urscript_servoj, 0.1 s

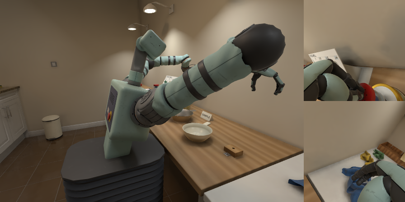R joints 150 83 -109 110 -136 119 -95, 541 -307 1103, 32 11 -94, 32 -95 0, 60, tips 12 3 104, 18 75 106, 3 75 105. L joints 135 69 -114 70 -124 98 -132, 660 390 1059, 0 0 -100, -58 -82 0, 0, tips 12 -36 104, 17 -41 105, 3 -40 105. Torso joints 139. Base. Camera -73 -658 1210, 35 90 -25, 93 -37 -2
servoj([2.6226, 1.4480, -1.9061, 1.9280, -2.3728, 2.0767, -1.6507]) # right
rq_move(66) # right
set_thumb([0.012, 0.003, 0.104]) # right
set_index([0.018, 0.075, 0.106]) # right
set_middle([0.003, 0.075, 0.105]) # right
servoj([2.3560, 1.1980, -1.9873, 1.2137, -2.1563, 1.7190, -2.3078]) # left
rq_move(255) # left
set_thumb([0.012, -0.036, 0.104]) # left
set_index([0.017, -0.041, 0.105]) # left
set_middle([0.003, -0.040, 0.105]) # left
set_torso([0.139])
set_base([0.000, 0.000, 0.0000])

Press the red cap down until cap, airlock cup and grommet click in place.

servoj([2.6125, 1.4334, -1.9047, 1.9133, -2.3690, 2.0696, -1.6483]) # right
rq_move(64) # right
set_thumb([0.013, 0.003, 0.104]) # right
set_middle([0.003, 0.076, 0.105]) # right
servoj([2.3032, 1.1882, -1.9779, 1.1999, -2.1501, 1.6764, -2.2813]) # left
set_thumb([0.013, -0.044, 0.101]) # left
set_index([0.017, -0.035, 0.103]) # left
set_middle([0.003, -0.039, 0.104]) # left
